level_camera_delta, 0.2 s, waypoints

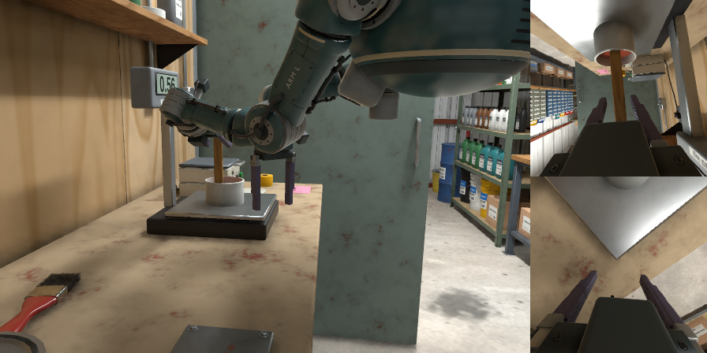R 20 223 932, 0 100 0, 80 0 60, 80. L -116 101 1033, 22 39 89, -97 0 24, 44. Camera 319, 0 18 98, 100 -1 0

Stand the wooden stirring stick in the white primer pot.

R500499500 L499500500500500500504
